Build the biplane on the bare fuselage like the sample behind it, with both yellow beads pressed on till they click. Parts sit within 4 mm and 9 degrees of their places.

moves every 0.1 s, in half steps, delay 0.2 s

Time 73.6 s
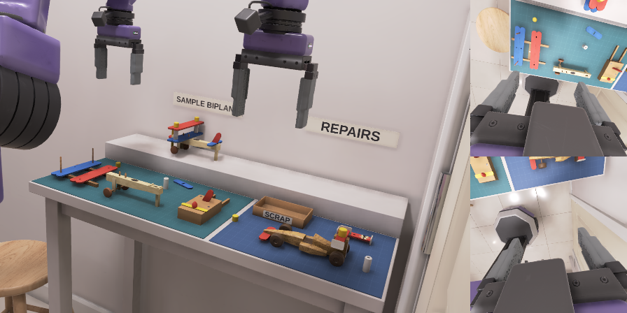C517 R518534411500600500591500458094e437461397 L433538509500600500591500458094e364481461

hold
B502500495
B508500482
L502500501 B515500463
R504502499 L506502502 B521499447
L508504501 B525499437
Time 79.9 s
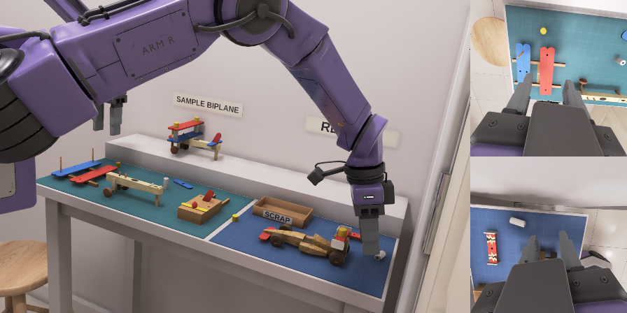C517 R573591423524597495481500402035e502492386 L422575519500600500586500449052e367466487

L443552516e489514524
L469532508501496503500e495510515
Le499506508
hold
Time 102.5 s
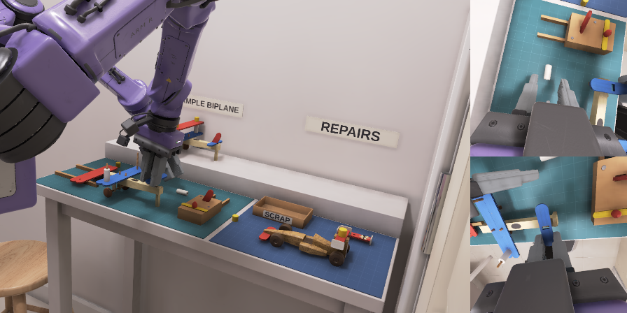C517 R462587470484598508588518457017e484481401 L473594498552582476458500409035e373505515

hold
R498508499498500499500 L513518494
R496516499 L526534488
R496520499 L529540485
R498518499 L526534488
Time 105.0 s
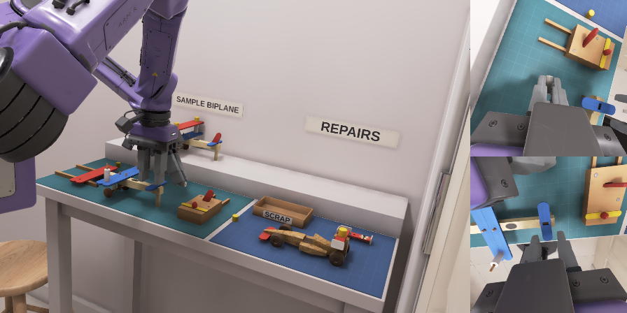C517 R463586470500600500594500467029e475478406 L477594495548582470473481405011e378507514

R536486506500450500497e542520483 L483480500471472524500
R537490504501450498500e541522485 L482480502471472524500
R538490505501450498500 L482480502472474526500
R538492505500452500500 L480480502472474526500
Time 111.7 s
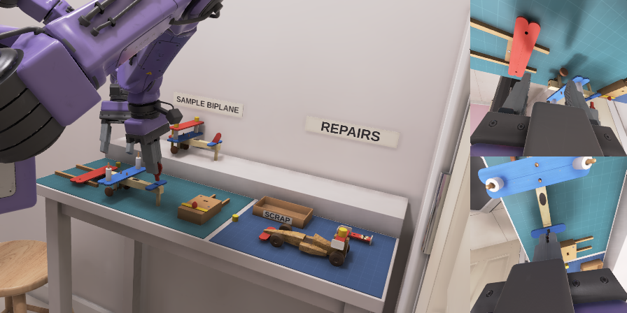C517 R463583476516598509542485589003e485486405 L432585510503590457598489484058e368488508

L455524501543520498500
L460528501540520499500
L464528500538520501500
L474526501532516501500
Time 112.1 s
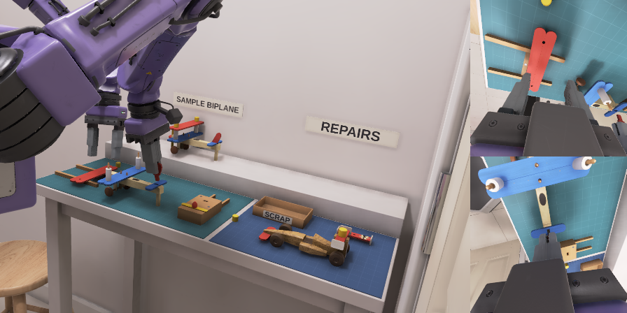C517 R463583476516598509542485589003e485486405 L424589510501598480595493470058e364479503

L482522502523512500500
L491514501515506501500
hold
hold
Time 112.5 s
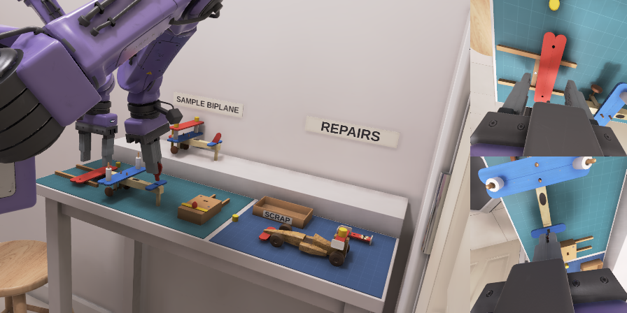C517 R463583476516598509542485589003e485486405 L420593510500600498592499461058e368474496

hold
R501504504500502500500 L500518500
R500510506500504500500 L500534500
R500514506 L500542500
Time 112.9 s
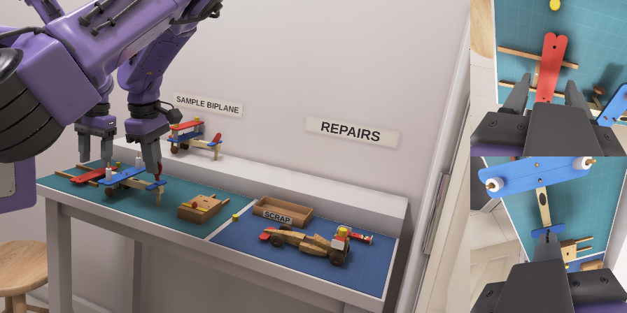C517 R463583476516598509542484589003e485486405 L419594510500600500592500460058e370473494

R501514504 L500536500
L498522499
L498510499500500500460
R498500499 L498502499500500500460
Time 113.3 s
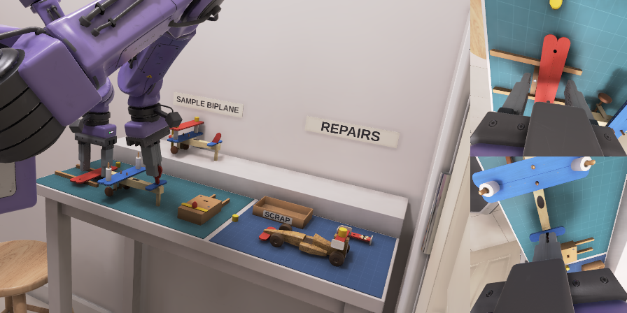C517 R464585477516598509544485589003e484487407 L419600510500600500592500460058e374475496

R496502499 L500500500500500500460
R494502498500502500500 L500500500500500500490
L500500500500500500490
L500500500500500500490
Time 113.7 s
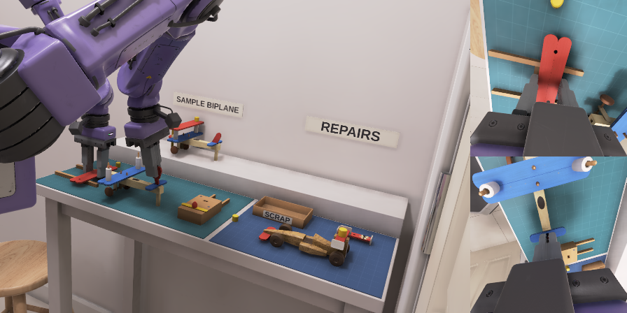C517 R463585477516598509544484589003e484487407 L419601510500600500592500460035e375476496

hold
R500502500498500506500
R502502501493500513500
R504502501490500518500
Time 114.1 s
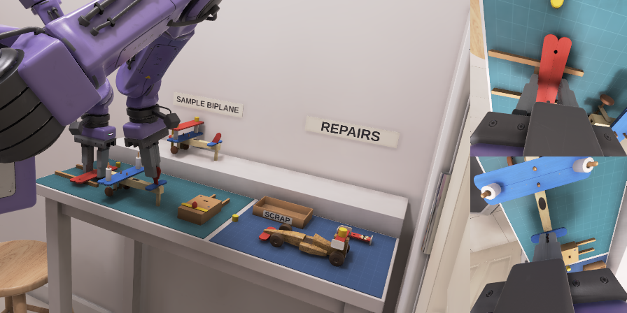C517 R463585476516598509545485588003e484487407 L419601510500600500592500460035e375476496

R506500502489500519500
R505500504489500519500
R504500501491500518500
R504502501
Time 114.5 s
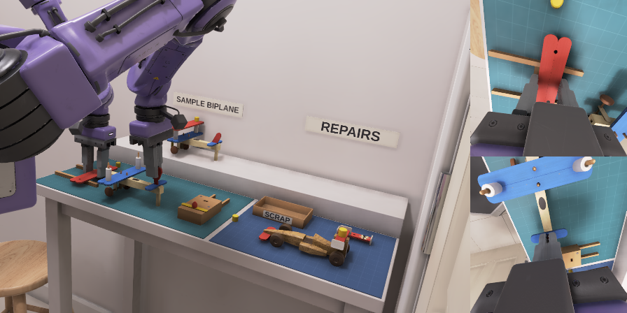C517 R463586477507600503546494589003e487490407 L419601510500600500592500460035e375476496

R502504501
R500508500e506512502
R500510500
R500512500
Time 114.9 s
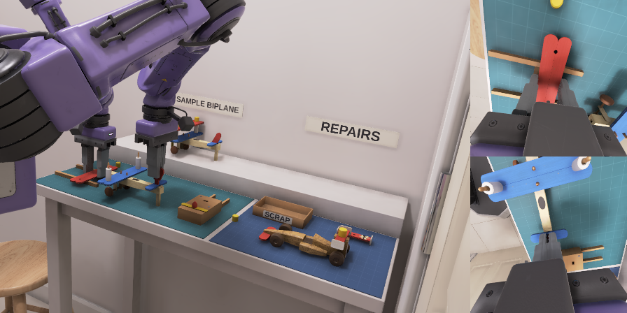C517 R464586477500600501546499589003e490493406 L419601510500600500592500461035e375476496

R500512500
R500510500
hold
hold
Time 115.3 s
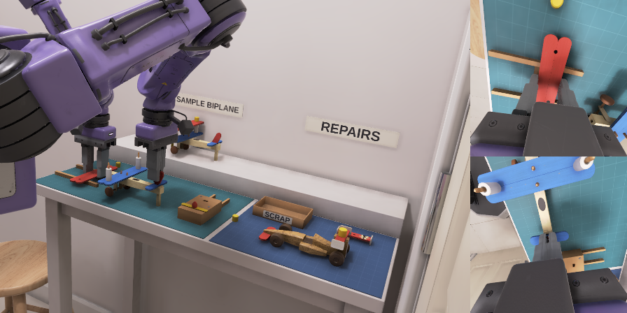C517 R464588477500600500546499589003e491495407 L419601510500600500592500460035e375476496

hold
R500500500500500500514 L503478497500502500500
R500496500 L508456490
R500476500 L521430478500504500500e470468477
R499454496 L534418463500506500500e475464470
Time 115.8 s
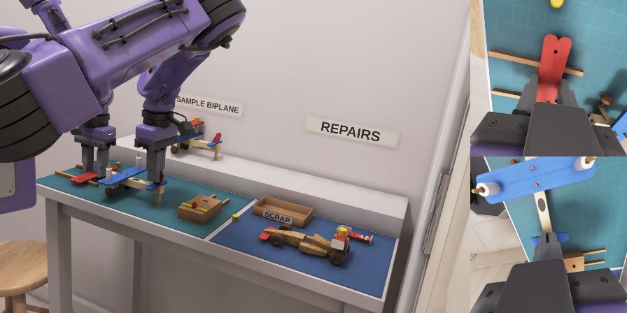C517 R464588477500600501546499589003e490495407 L419600510500600500592500460035e374476496

R504440476 L548412449500506500500e483466464
R510442448 L555416441500506500500
R517456415 L559426436500506500500
R525468388e535464400 L559438436500508500500
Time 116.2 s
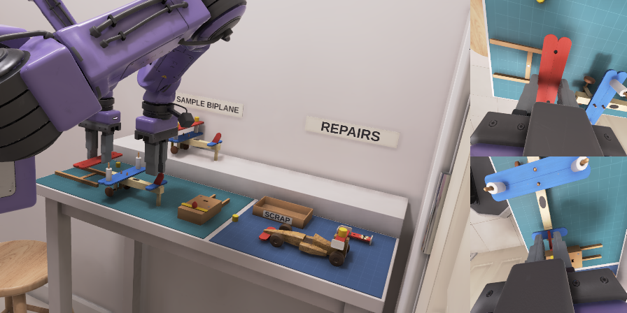C517 R464583476500600501546499589017e491492405 L424587505500600500591500458035e370470491

R526482371e540472387 L551464446
R526490365e539482378 L538486458498504499500
R526496367497502501500e532488378 L524500474
R525500375e525498380
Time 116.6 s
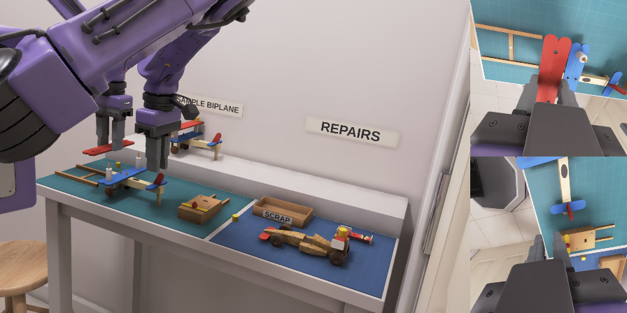C517 R468576460500600501546499589017e496485389 L434576495500600500589500454035e372466484

R519502397e519504398
R513502422
R506502453
R504502478
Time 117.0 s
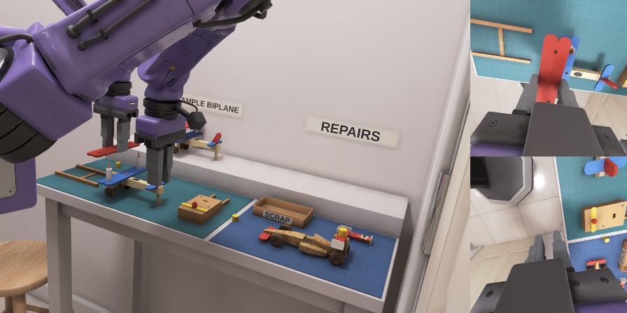C517 R472576439500600501547499588017e501484369 L437577491500600499589500454035e374467484

hold
hold
hold
hold
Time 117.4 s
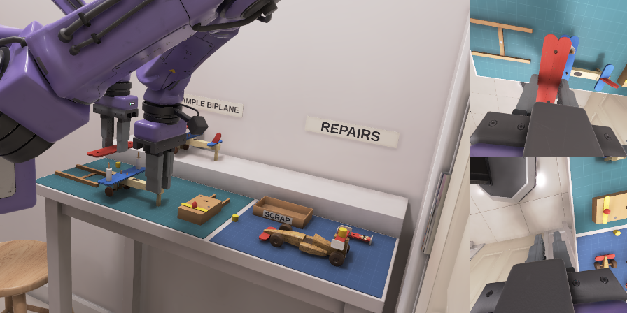C517 R473576433500600500547500588017e502485363 L437576491500600499589500454035e374466484

L519500490499496502500
L534500482499492502500
L541506479499490502500
L534512480500492500500
L521516488
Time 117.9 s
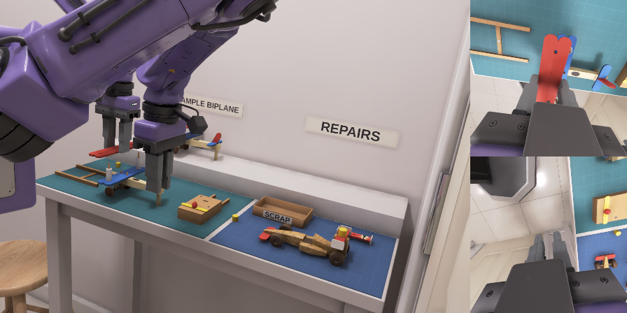C517 R473576433500600500547500588017e502485363 L439577490499600499589500455035e376467483

L508520494
L502524501
L499526502
L500520500
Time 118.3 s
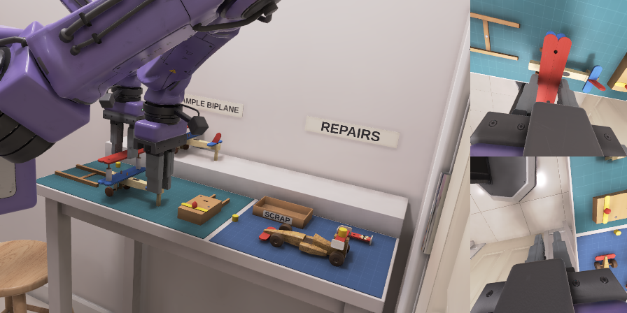C517 R473576433500600500547500588017e502485363 L444579488499600499591500458035e382468481

hold
hold
hold
L500500500500500500512
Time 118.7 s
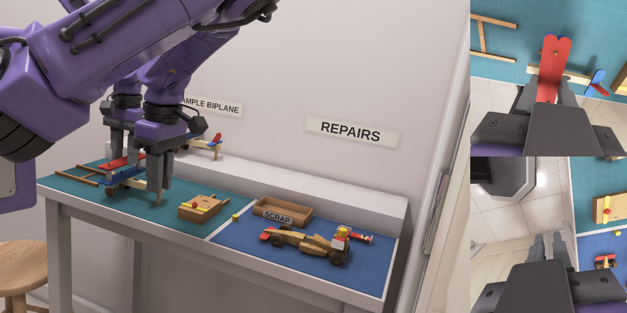C517 R473576433500600500547500588017e502485363 L444583488499600499591500458035e384470482

L500500500
hold
hold
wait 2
L500496500
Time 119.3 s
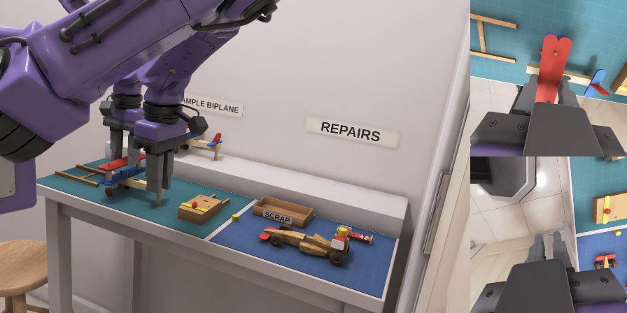C517 R473576433500600500547500588017e502485363 L444583488499600499591500458047e384470482

L503484499500504500500
L508468496499510497500
L515462493498524493500
L524464487496534488500e472502526
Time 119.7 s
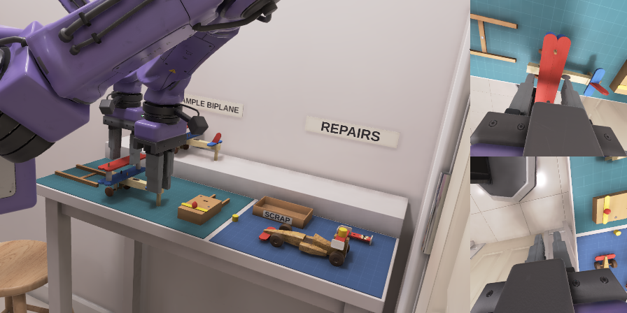C517 R473576433500600500547500588017e502485363 L444581488499600499590500457047e383469482

L534472482496542488500e480510531
L542480477496544486500
L547488474496546486500
L548492472497546484500
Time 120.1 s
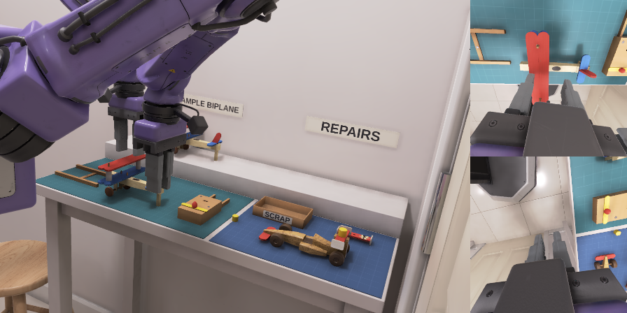C517 R473576433500600500547500588017e502485363 L448575486505600497580494441047e379469485

L549496470497546484500
L548500472500546483487
L550504471502546484500
L550506473502546482500
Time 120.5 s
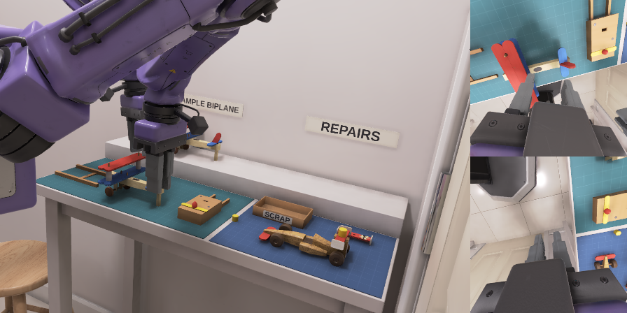C517 R473576433500600500547500588017e502485363 L456574481512599493560487421042e380472489

L550508473502546482500
L548508472502546482500
L548512472504546482500e519534524
L548514472505544480500
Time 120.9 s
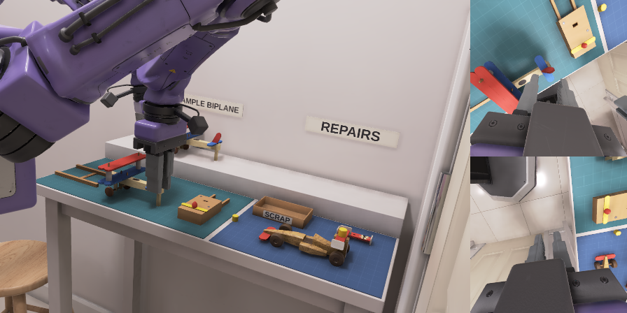C517 R473576433500600500547500588017e502485363 L465575476520597490535483408034e383477492

L547516474505544479500
L545518474505544479500
L545520475507544479500
L543522475509544480500
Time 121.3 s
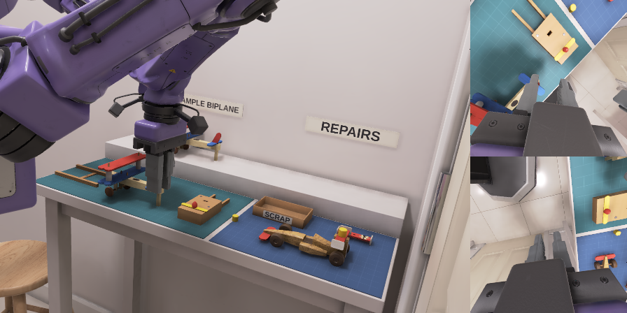C517 R473576433500600500547500588017e502485363 L473578472527595486508483402034e387482495

L542526477510542478500
L540528478510542478500
L537530479510540478500
L531532483509538480500
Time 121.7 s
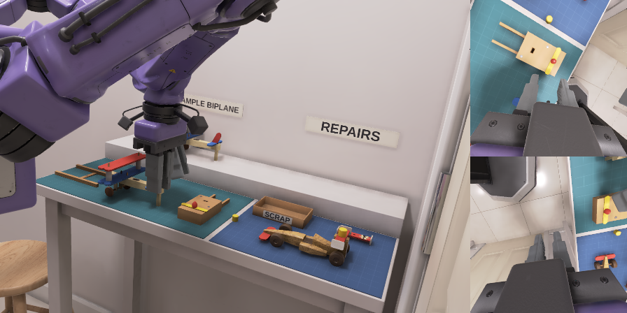C517 R473576433500600500547500588017e502485363 L480582467535592483481489402034e391488497

L524528485509532482500
L519522490507524487500
L510512495505514491500
hold
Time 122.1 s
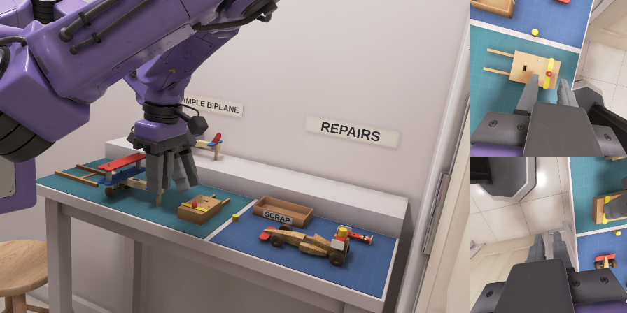C517 R473576433500600500547500588017e502485363 L486587465541589480460498409034e395495499

L500502500
hold
hold
L509518493e513516498
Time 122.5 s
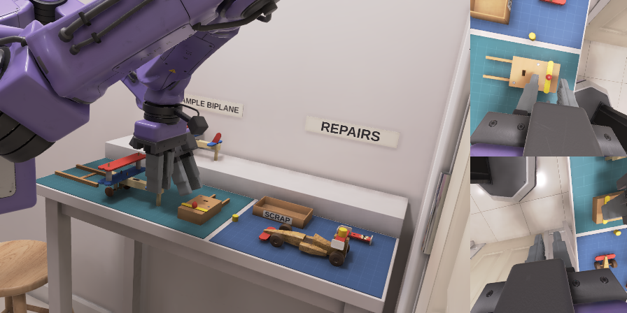C517 R473576433500600500547500588017e502485363 L487588464542588479456500410034e395496500

L517534487
L520540486
L518534491
L511522493
hold
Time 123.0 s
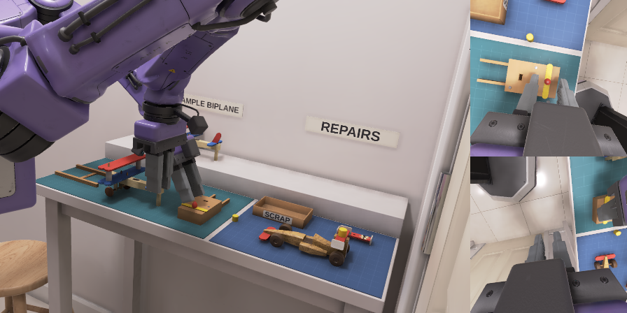C517 R473576433500600500547500588017e502485363 L489592463542588480456500410034e398499499

hold
hold
hold
L500500500500500500466
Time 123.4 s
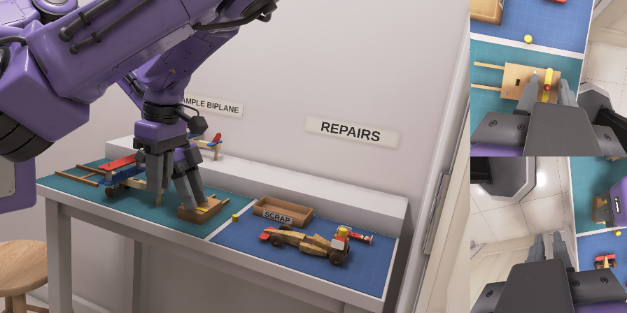C517 R473576433500600500547500588017e502485363 L490595462542588480456500410034e401501498

hold
hold
L498502499
hold
hold
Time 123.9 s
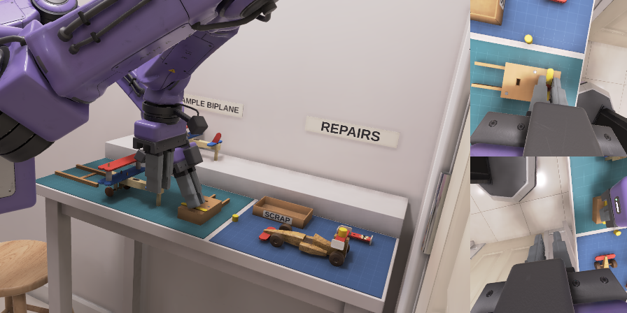C517 R473576433500600500547500588017e502485363 L490595462542588480456501410011e401501498

hold
L500480500
L500462500
L500450500
L498454499
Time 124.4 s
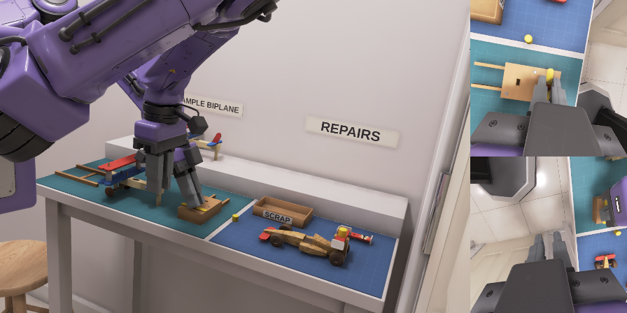C517 R473576433500600500547500588017e502485363 L490595462542588479456500410010e400501498

L500470500
L500484500
hold
hold
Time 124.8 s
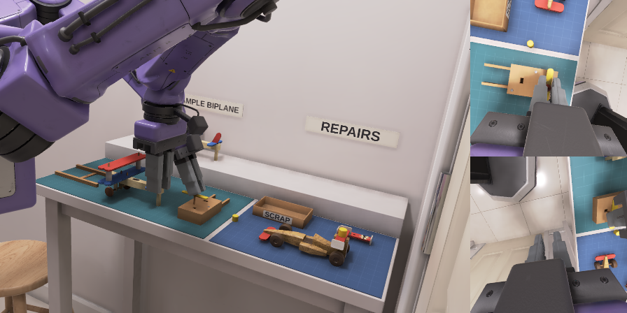C517 R473576433500600500547500588017e502485363 L490587462542588480456501410010e398497498

hold
L495494502493492502500
L489486507486482504500
L481476510480472503500
L474470512475466504500
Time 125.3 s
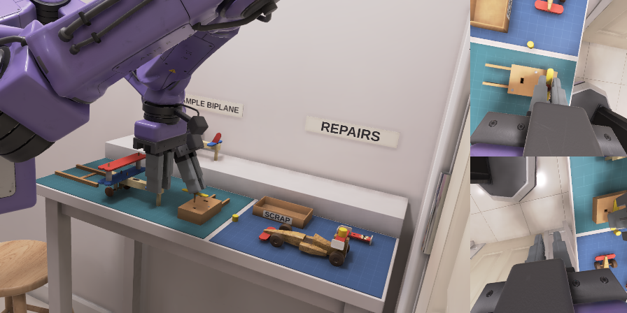C517 R473576433500600500547500588017e502485363 L490586462542588479457500410010e397497498

L472468513473462505500
L469472515472462507500e457486521
L467476516471462509500
L466478518469462508500
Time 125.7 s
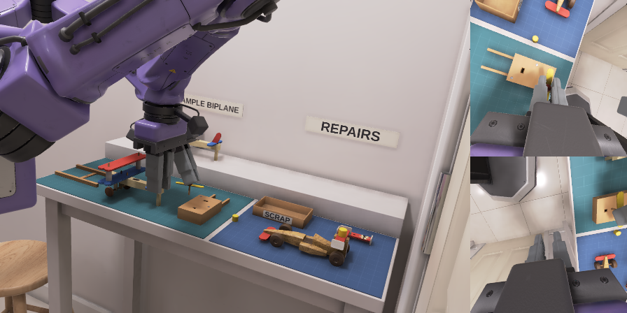C517 R473576433500600500547500588017e502485363 L486582464545586476474487404010e392493500

L464480519469462508500
L462482518469462508500
L461482520469462508500
L461484520469462510500
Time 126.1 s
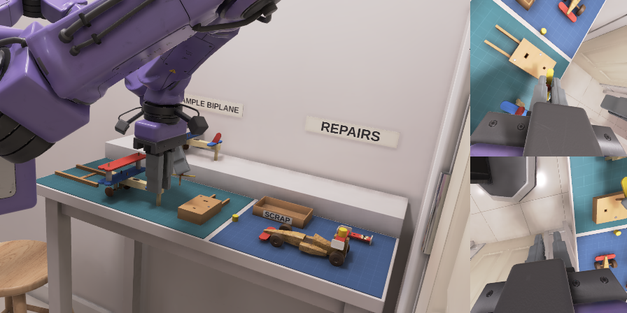C517 R473576433500600500547500588017e502485363 L481578467547584471497469405010e384492504

L461484520469464510500
L461488520469464510500
L461488520469464510500
L461488520468464512500
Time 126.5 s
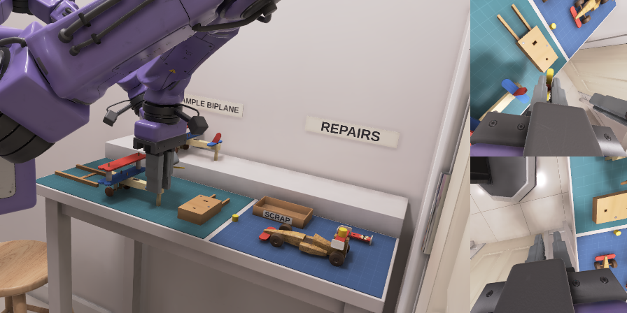C517 R473576433500600500547500588017e502485363 L474575470549580467519453414010e376490507

L460490522468464512500
L461490520468466512500
L460490522468466512500
L459492520466466513500
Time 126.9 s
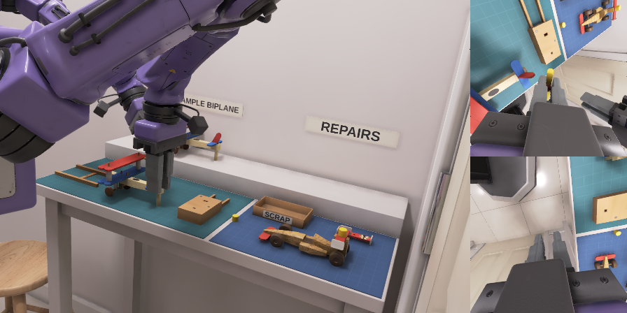C517 R473576433500600500547500588017e502485363 L467573474552577463540440431010e367490510

L459492521466466513500
L459494520465468515500e445518512
L460494522467468516500e445518510
R499500504500500500521 L461496520467468516500
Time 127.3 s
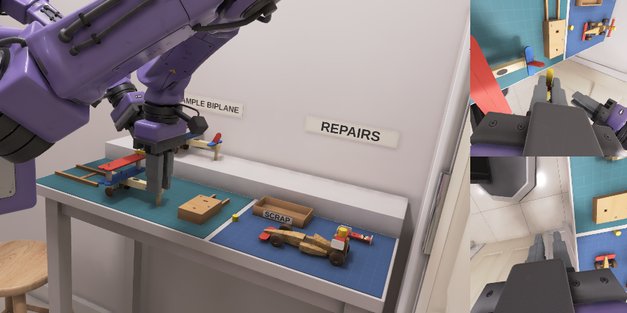C517 R473576433500600500547500588017e502485363 L460571478554573459556432453010e357492512

R491500525 L460496522467468516500
R485502543 L461496520468470514500
R483502541 L472498513477480511500
R489500526 L485500507487490506500
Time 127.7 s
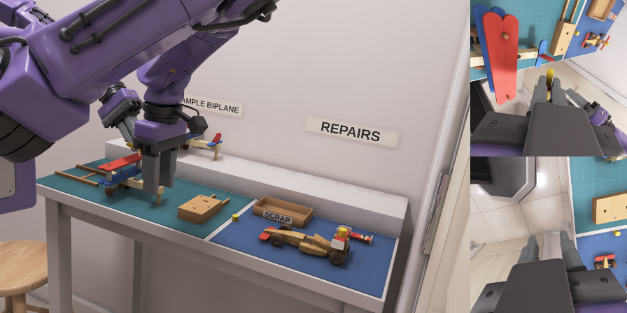C517 R473576434500600500547500588038e502485364 L454571481556570456569431479010e348495513

hold
hold
hold
R500500500
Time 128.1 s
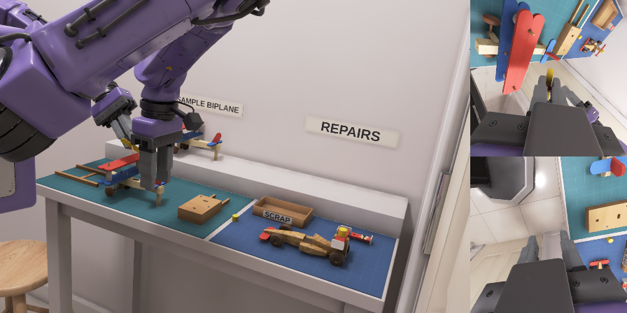C517 R470576440500600500547500588038e500483370 L450570483557568453574433493010e344496513

hold
hold
hold
hold
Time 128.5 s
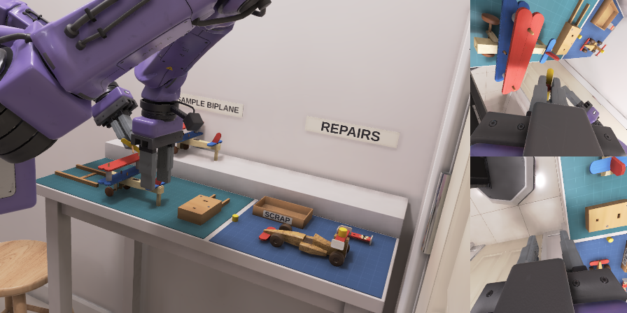C517 R470576439500600500547500588038e500483370 L450570483557568453574433493010e344496513

hold
R486502540 L487500508488490504500
R472506579e483502585 L473498516477480511500
R458508613500498500500e473508618 L463500521467472516500
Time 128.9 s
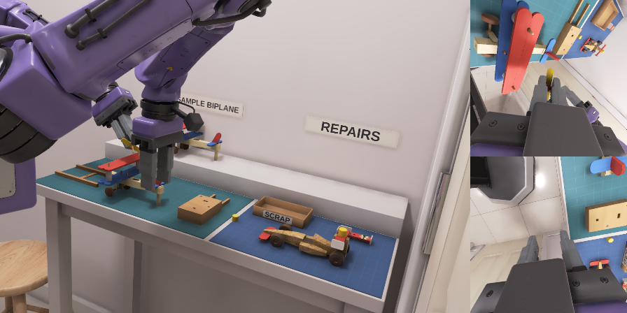C517 R471576439500600500547500588038e500483370 L450570483557568453574433493010e344496513

R452510623e466516622 L458502523464470517500
R452512625e458522619 L459502521464470517500
R453516621e454530613 L459502520464472519500
R456522614e455536605 L461504520464472519500
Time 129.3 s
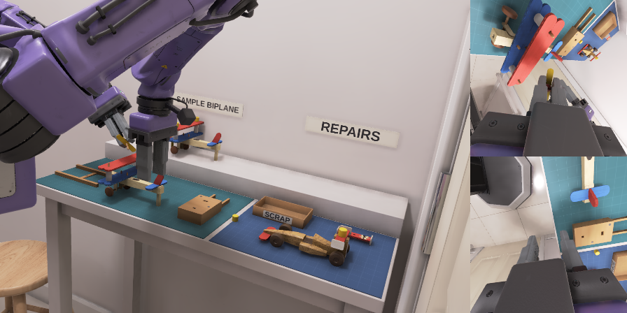C517 R465577455500600499546501589038e496484387 L445570486559564451578439513010e337498513

R458526606e454540594 L461508520464472519500
R468530586e463540574 L460510522464472519500
R476530562 L461512520463474521500
R488522534 L464514519463476521500
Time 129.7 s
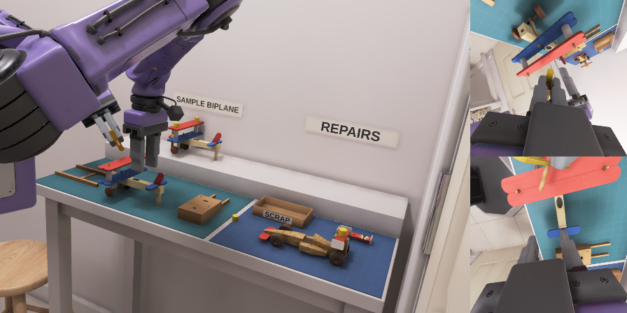C517 R458580474500600499546501589038e488490405 L438571489561560448579453538010e330501512

R495512513 L466516518463476521500
L466520518463476521500
L467524516465476522500
L469528517465476522500
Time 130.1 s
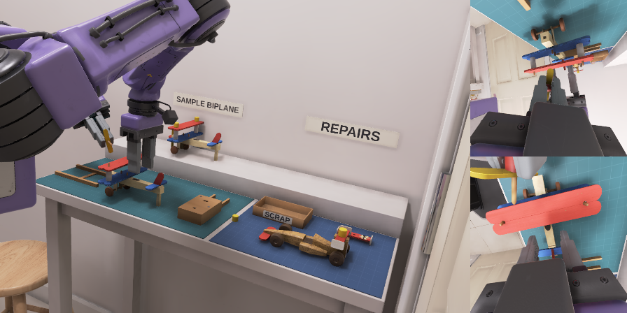C517 R454585482500600500546500589038e485494412 L432573493562555444576473559010e324504511

L474530514462476523500
L479534512462478523500
L482538509462478523500e506520508
L487540506462480523500e509522512
